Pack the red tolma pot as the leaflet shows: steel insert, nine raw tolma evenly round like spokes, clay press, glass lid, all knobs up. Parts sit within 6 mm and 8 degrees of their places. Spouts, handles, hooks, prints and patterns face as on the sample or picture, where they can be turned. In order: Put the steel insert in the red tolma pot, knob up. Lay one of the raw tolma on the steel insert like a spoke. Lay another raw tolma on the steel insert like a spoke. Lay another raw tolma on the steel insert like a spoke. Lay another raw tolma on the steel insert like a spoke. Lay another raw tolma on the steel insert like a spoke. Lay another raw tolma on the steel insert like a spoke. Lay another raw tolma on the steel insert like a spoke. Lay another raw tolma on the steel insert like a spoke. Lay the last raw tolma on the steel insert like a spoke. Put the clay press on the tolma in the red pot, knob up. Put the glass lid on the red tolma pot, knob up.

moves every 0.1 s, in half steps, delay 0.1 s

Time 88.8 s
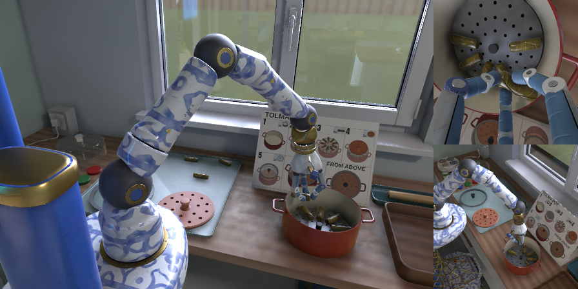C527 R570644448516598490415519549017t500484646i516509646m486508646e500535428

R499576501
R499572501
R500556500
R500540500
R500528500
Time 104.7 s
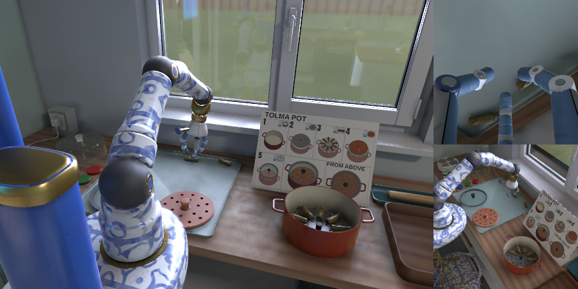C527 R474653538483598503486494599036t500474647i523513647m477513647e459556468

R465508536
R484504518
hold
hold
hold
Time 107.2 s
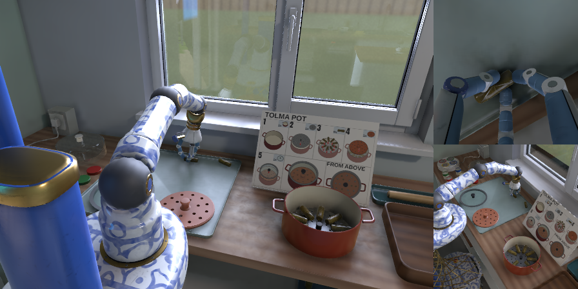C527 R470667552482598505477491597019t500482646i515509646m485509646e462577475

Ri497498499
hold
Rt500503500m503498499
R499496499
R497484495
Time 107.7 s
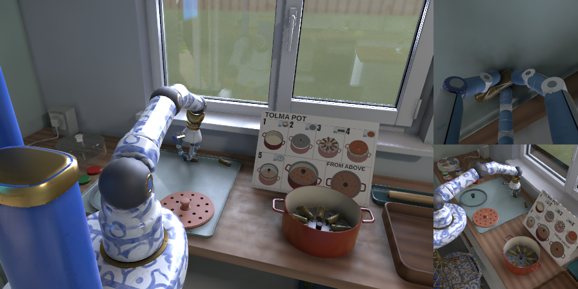C527 R470667552482598505477491597017t500483647i514508646m486508646e462577475

R498468487
R501442474
R510424458500502500500
R534432442500506500500
R559452432499510499500
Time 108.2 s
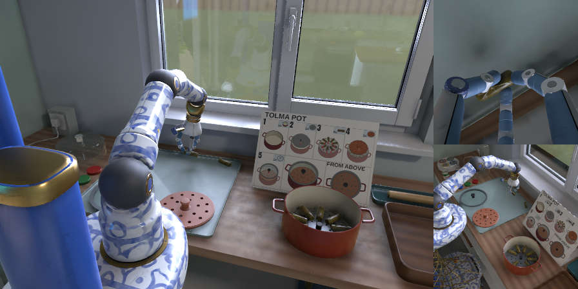C527 R471654546482598506478490597017t500483647i514508646m486508646e461563471

R575470428497512500500e521438462
R580480426497512500500e524450465
R582484426500512500500e529454464
R582484426500512500500
R582482426497512500500
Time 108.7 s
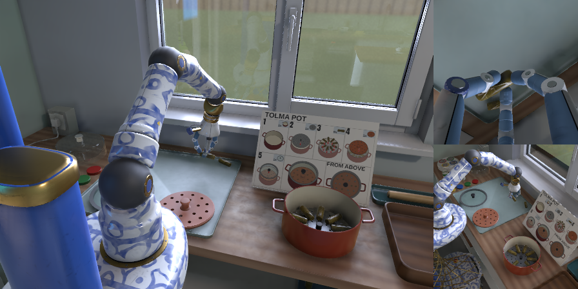C527 R491647526482598508489489599017t500483647i514508646m487508646e467546461

R581482425497512500500
R580482426499512499500
R581482428499512499500
R581484428499512499500
R582484426500514500500
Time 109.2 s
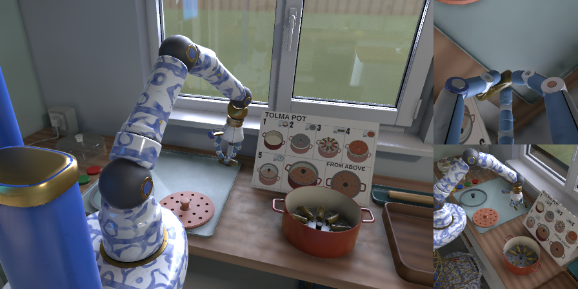C527 R514642504484598510501490600017t500483647i514508646m487508646e478536449

R581484425500514500500
R580484426499512499500
R581484428499512499500e529496477
R581484428500512500500
R580488426499512501500
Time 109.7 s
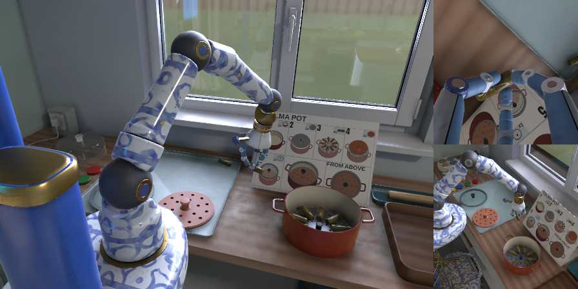C527 R536638485485598512513490599017t500483647i514508646m487508646e486534441

R581490425500512500500
R581492425499512499500
R579494423499512499500
R579496423500512500500
R579500423500514500500
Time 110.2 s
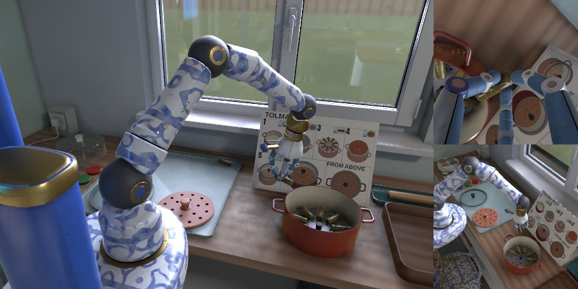C527 R557636464486598513524490597017t500483647i514508646m487508646e498536434

R579502423500514500500
R579504423499512499500
R578504422500512497500e550534477
R578506422501512499500
R575506425500510500500
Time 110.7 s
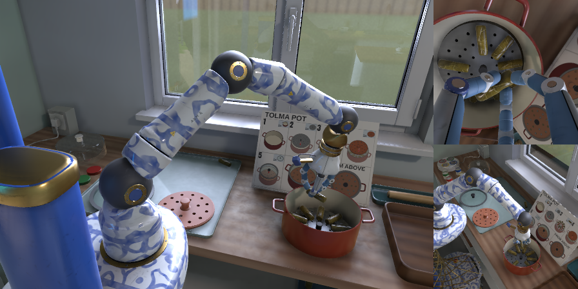C527 R578637444487598515535490593017t500483647i514508646m487508646e511544427

R571506430500510500500
R554506446
R534504466
R516500482
hold
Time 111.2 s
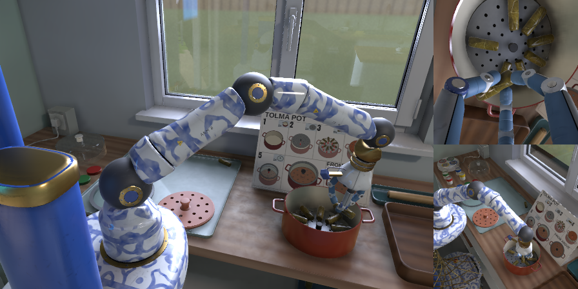C527 R590638432488598515539491592017t500483647i514508646m487508646e520553420

hold
hold
R499512501
R497528500
R497552500
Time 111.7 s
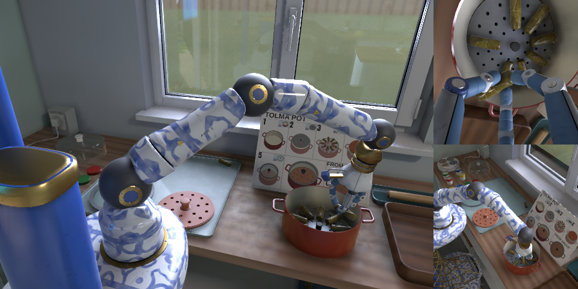C527 R590641431488598515539490592017t500483647i514508646m487508646e520553420

R497568500
R497578500
R497576500
R500560500
R500542500
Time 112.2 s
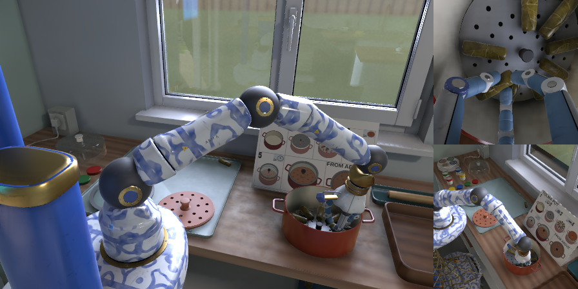C527 R589660431488598515539491592017t500483647i514508646m487508646e524562420

R500528500
R499522499
R500510500t500500499i501500500m500499499
Rt500496500i504502501m496502500
R500500500t500493500i506503501m493503500
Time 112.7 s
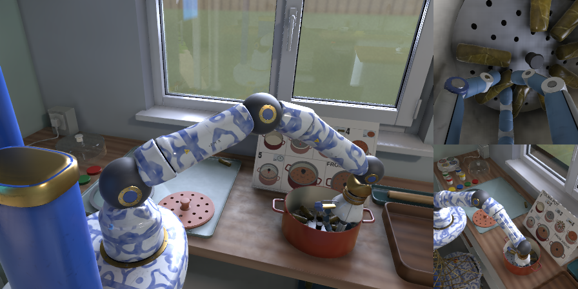C527 R589664431488598515539490592020t500482647i516509646m485509646e525564420

Rt500494500i506503500m493503500
hold
Ri502501500
Rm499501500
hold
R500500500
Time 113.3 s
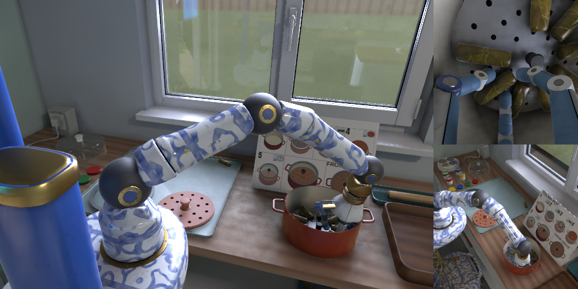C527 R589664431488598515539490592033t500476647i521512647m479512646e525564420

hold
hold
R500482500
R500462500t500498500i502501500m499501500
R500432500e482466505
R496408502
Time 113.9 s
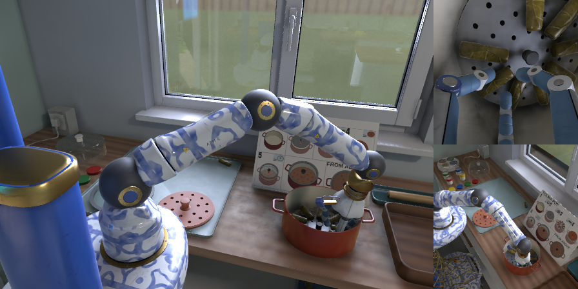C527 R589657431488598515539490592035t500475647i522512647m478513646e523560421

R484398509499500499500
R463406518500498497500m499500500
R435436533
R413466543500496497500
R402488549
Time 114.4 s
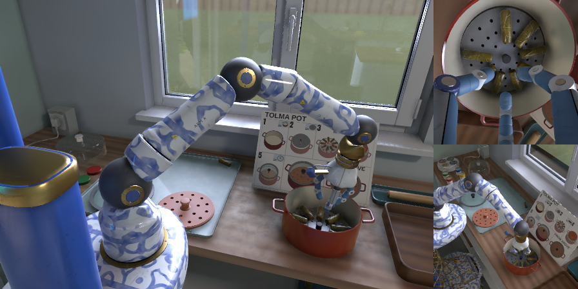C527 R577637438491598515537489592036t500474647i523513647m477513646e509541424

R398496551499496499500
R401502554499496499500
R404504559500496497500e434462519
R412504566e440472522
R416506573501496499500
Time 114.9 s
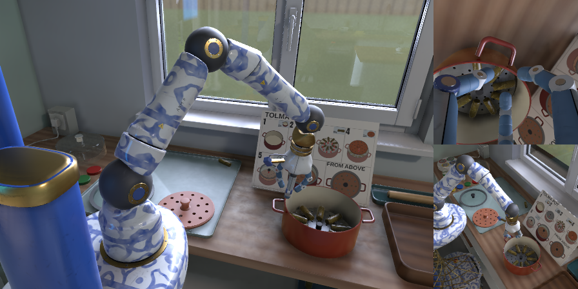C527 R551638453494599515534488593037t500474647i523513647m477513646e491528429

R424512582501496499500
R430514587500496497500
R438516593
R446518596500496497500
R453520600
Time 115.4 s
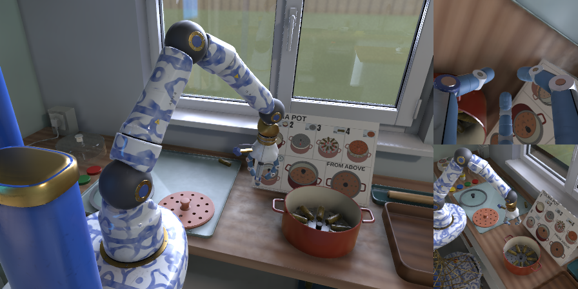C527 R534642476496599515531487594037t500474647i523513647m477513646e481528437

R457522601503496497500
R460522601503496497500
R462522603501498496500
R462522603501498496500
R462522603503496497500e475546555
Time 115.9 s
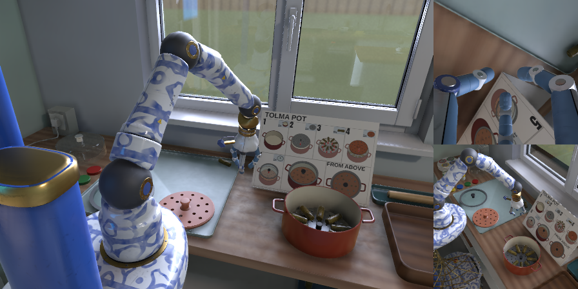C527 R524648504499599515528486595037t500474647i523513647m477513646e476537451

R462522603503496497500
R462522603501496496500
R462522600
R465520593503498497500
R474516571
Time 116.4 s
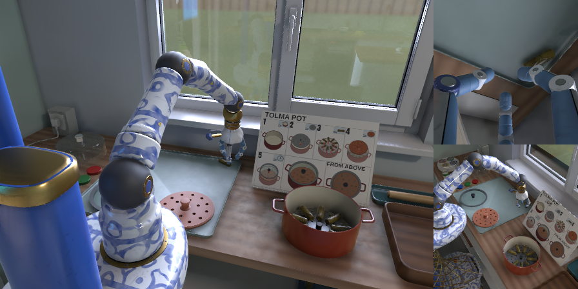C527 R514653530501599515524485596037t500474647i523513647m477513646e470552464

R483508546
R494502522
R499500507
hold
hold
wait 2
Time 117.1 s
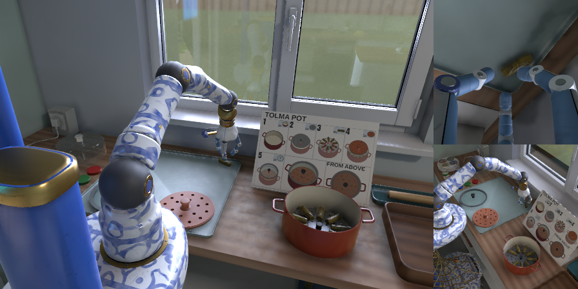C527 R512655537501599516524484596037t500474647i523513647m477513646e470556467

R501500499
hold
R501498499
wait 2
R500500500
R495504506
R488512516
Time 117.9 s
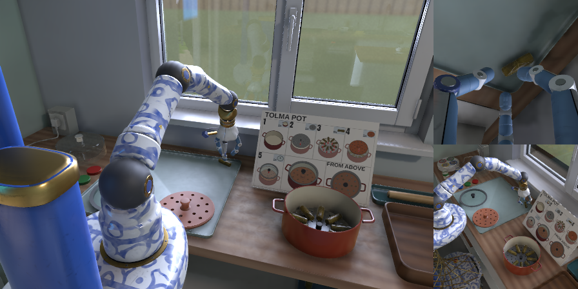C527 R511655537501599516524484596037t500474647i523513647m477513646e470557467

R480522531
R475534542500498500500
R478538539
R489536528
R499530516
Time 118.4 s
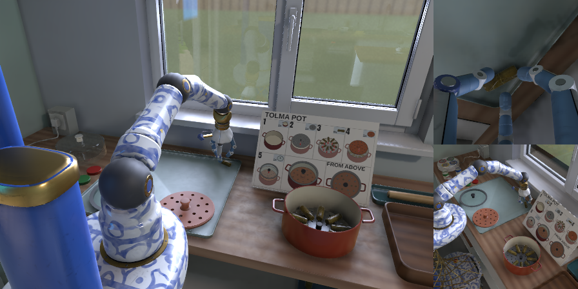C527 R507663546501599516523485596037t500474647i523513647m477513646e469568472

R503526508
R503520505
hold
hold
R500498500t500503500i497499500m502499500
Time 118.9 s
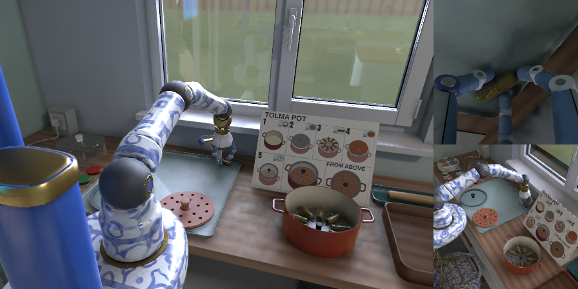C527 R507667547501599516523484596037t500474647i523513647m477513646e470572473

Rt500509500i492496500m507496500
Rt500505500i493497500m509495500
Rt500505500i495497500m504498500
Rt500504500i496498500m504498500
Rt500503499i496498498m503499498
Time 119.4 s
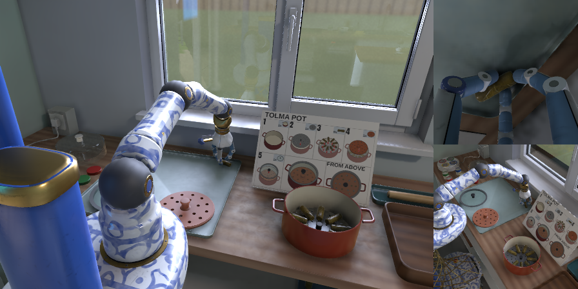C527 R507667547501599516523484596022t500481647i517510647m483510647e470572473

Rt500503499i496498498m504498499
Rt500503499i496498498
Rm503498499
hold
hold
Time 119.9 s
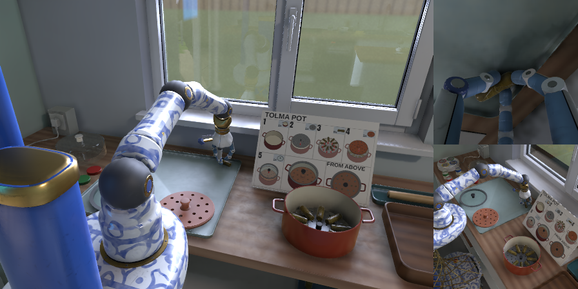C527 R507667547501599516523484596018t500483647i514509646m484509647e470571473

R498486496
R496468486
R497442470499504501500
R503426455499508501500
R521432435499520501500
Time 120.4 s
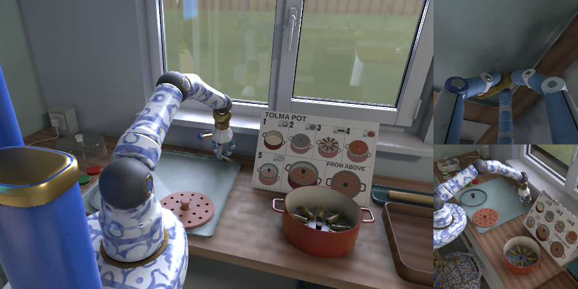C527 R507656542501599516526484595018t500483647i514508646m484509647e468560469

R538448421500530503500e492428464
R552464412499536504500
R557474409497538503500
R559478410497538503500
R559480410497538503500
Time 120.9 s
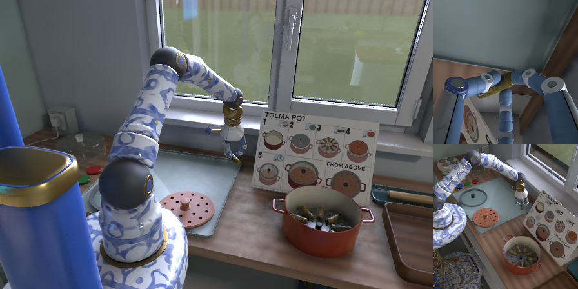C527 R520647519504599516555485582018t500483647i514508646m484509647e469544459

R559480410499538504500
R559478410499538504500
R559478410497536503500
R559480410497536503500
R559482410499538504500
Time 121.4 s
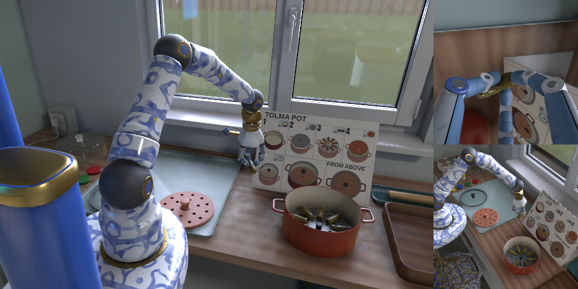C527 R535641495505599514580487559018t500483647i514508646m484509647e474535450

R559484410499538504500e519486479
R559486410499538504500e519492482
R557488409497538503500
R557492406497536503500
R556494408500536503500
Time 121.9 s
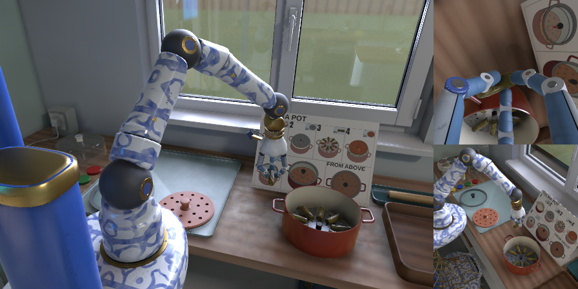C527 R550638471506599511596491528018t500483647i514508646m484509647e480533444

R557498409500538503500
R556500408499538504500
R556504405497538503500
R556504408499536501500
R552506412499532501500
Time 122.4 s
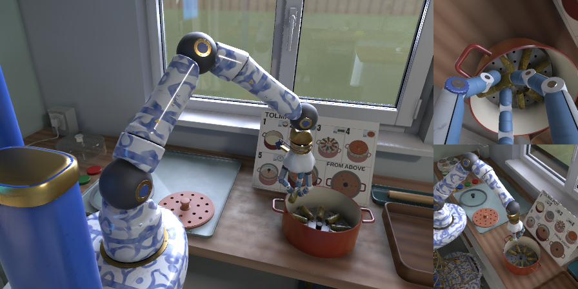C527 R565638446507599509600494494018t500483647i514508646m484509647e490535439

R547506418499526501500
R536506436499516501500
R525504458
R512502481500502500500
hold
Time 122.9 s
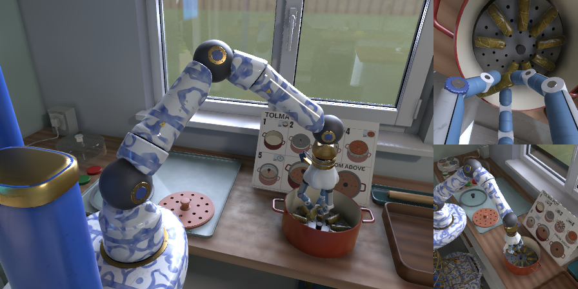C527 R573640431507599508598495481018t500483647i514508646m484509647e498538435

hold
hold
hold
hold
R500510500e502506507
R499524501e506512511
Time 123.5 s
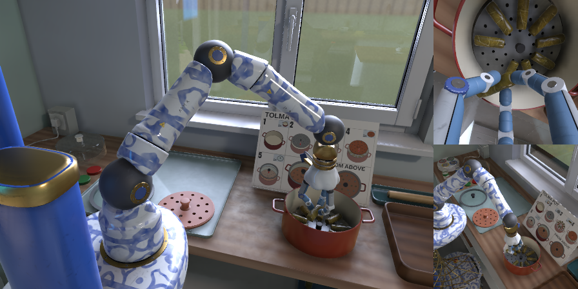C527 R573640431507599508598495481018t500483647i514508646m484509647e498538435

R499548501
R499566501
R499574501
R499570501
R499554499
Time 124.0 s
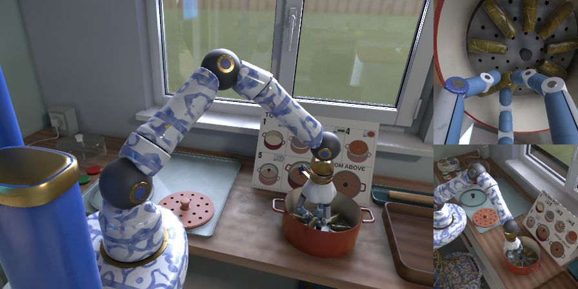C527 R573655432506600508598495481018t500483647i514508646m484509647e504545437

R499538499
R499526499
R500520500
R500510500t500500499i500500499m501500499
Rt500496500i504502500m498502500
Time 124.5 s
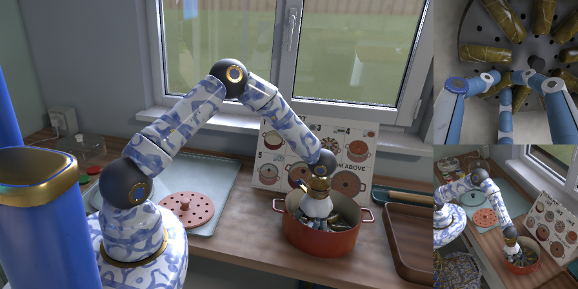C527 R572664432507599508598495481018t500483647i514508646m484509647e507549438

Rt500493500i506503501m495503500
Rt500493500i506503501m495503500
Rt500496500
Ri502501500
hold
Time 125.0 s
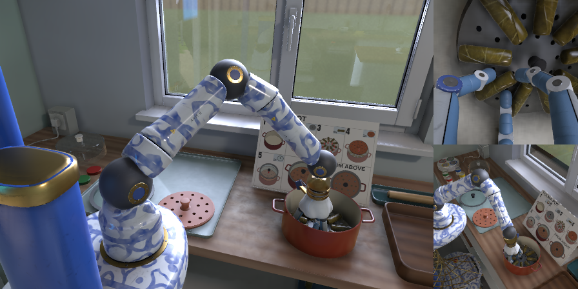C527 R572664432507599508598495481032t500476646i521512647m479512646e507549438

hold
hold
R500484500
R500462500t500497500i503502500m498501500
R500432500t500493500i506504500m494503500
R499408501e462458498
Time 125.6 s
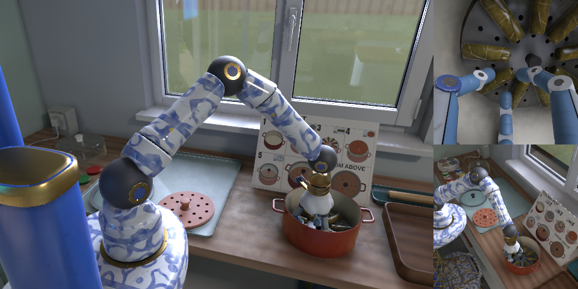C527 R572656432507599508598495481037t500473647i523513647m477513646e504545437

R486398506499498501500
R468406512
R439436520497496503500
R411468530497496503500
R397490537496496502500
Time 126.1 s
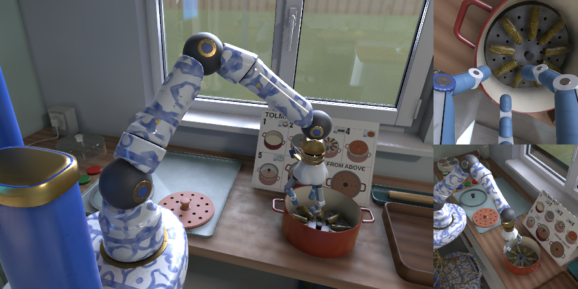C527 R560637436506600507598495483046t500469647i527516647m473515647e488531436

R393500538497496503500
R393508538496496504500e429472504
R396510538496496504500e432478504
R396514538496494504500e435480498
R396516535e439482493
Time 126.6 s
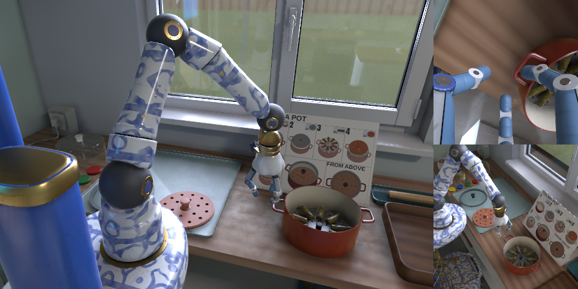C527 R533638446504600504599497487046t500469647i527516647m473515647e469523436

R396518535497496503500
R397520537497496503500
R397522537496496504500
R397524537496496504500
R397524537497496503500
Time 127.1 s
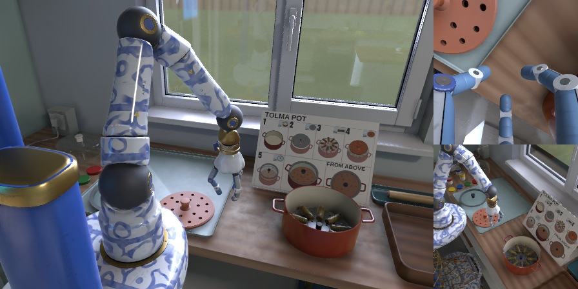C527 R508643455502600502600498491046t500469647i527516647m473515647e457520435

R397522537499496504500
R399522535499496504500
R406522533497496503500
R429516525
R454510515
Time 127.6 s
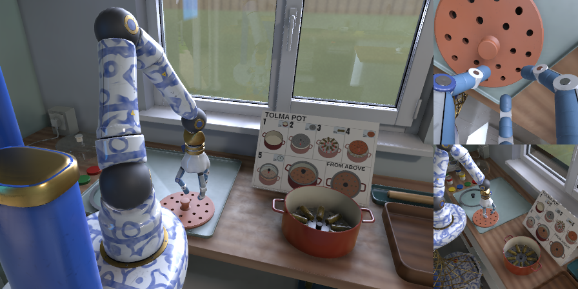C527 R481650465501600499600499494046t500469647i527516647m473515647e443521436

R478504507
hold
hold
R500500500
hold
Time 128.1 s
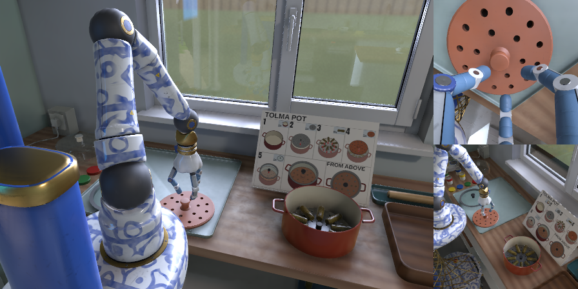C527 R478650466500600500600500494046t500469647i527516647m473515647e441521436

hold
R496510502e495506512
R489522503e495514520
R485536505e499520528
R485546505
R489544503
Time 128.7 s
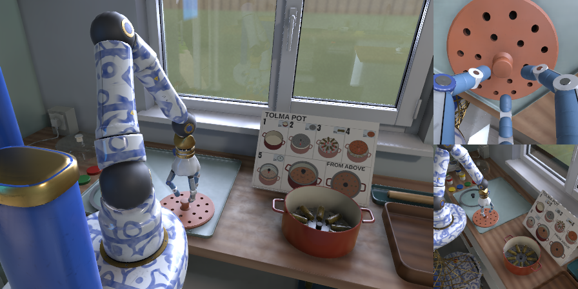C527 R475656467500600500600500494046t500469647i527516647m473515647e441525442

R496536502
R500528500
R501522499
R500512500
hold
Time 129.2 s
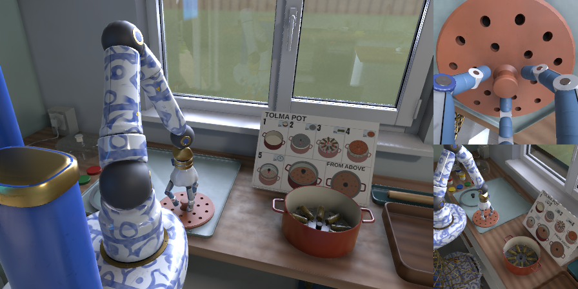C527 R474665467500600500600500494046t500469647i527516647m473515647e444529447

hold
Rt500503500i498498500m502499500
Rt500508500i493496500m507496500
Rt500512500i490494500m510494500
Rt500511500i489494500m510494500
Rt500503499i495497498m505498498
